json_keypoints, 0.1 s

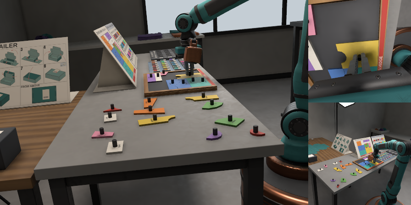R 513 -130 35, 0 0 -100, -93 -37 0, 11. Camera 378 1248 331, 21 -93 -30, -98 -19 -9
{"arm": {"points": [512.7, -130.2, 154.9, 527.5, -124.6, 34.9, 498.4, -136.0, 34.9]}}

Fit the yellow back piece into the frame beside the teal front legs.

{"arm": {"points": [512.8, -129.3, 153.9, 532.7, -121.6, 33.9, 493.4, -137.1, 33.8]}}
